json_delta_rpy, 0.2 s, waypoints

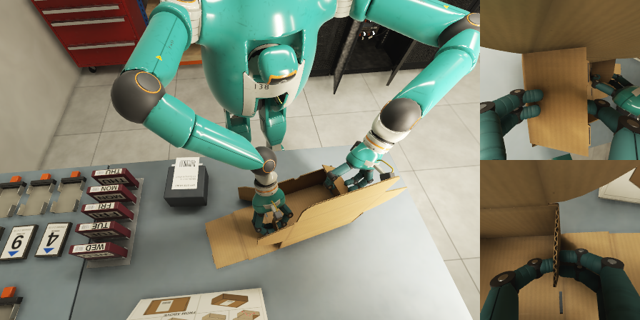R 531 -127 30, 50 3 -86, 5 -100 0, 0, tips 0 -11 130, 12 6 131, -12 4 131. L 497 65 126, 22 -42 -88, -6 -91 41, 47, tips 0 32 130, 12 -30 131, -12 -34 129. Base. Camera 690 -252 717, -52 12 -85, 27 96 -3

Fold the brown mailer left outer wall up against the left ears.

{"right": {"position": {"x": -0.1, "y": 0.4, "z": -2.5}, "rotation": {"roll": 0.0, "pitch": 0.2, "yaw": 0.2}, "thumb": {"thumb_x": 0.0, "thumb_y": 9.0, "thumb_z": -5.3}, "index": {"index_x": 0.0, "index_y": -6.1, "index_z": -2.6}, "middle": {"middle_x": 0.0, "middle_y": -9.3, "middle_z": -6.2}}, "left": {"position": {"x": 0.5, "y": -29.8, "z": -10.0}, "rotation": {"roll": -1.8, "pitch": -1.1, "yaw": -0.5}, "grip": 0.36, "thumb": {"thumb_x": 0.0, "thumb_y": -1.1, "thumb_z": -0.7}, "index": {"index_x": 0.0, "index_y": -0.1, "index_z": -0.4}, "middle": {"middle_x": 0.0, "middle_y": 3.9, "middle_z": 1.8}}, "base": {"forward": 0.0, "left": 0.1, "turn_left": 0.0}}
